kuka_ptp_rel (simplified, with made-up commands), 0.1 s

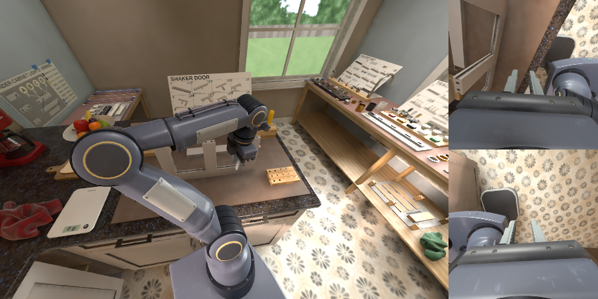R joints -46 -40 -32 127 142 -96 -160, 200 -330 1126, -1 0 -100, 0 -100 0, 32. L joints -8 -28 -17 116 -32 91 -7, 196 379 1168, -7 7 -100, 0 -100 -7, 24. Torso joints 578. Base. Head 65 45. Camera 4 74 1595, 30 64 -70, 91 -42 0

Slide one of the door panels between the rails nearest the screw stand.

L: PTP_REL {A1 0.62, A2 1.31, A3 -1.65, A4 -3.80, A5 -1.95, A6 2.45, A7 -3.85}
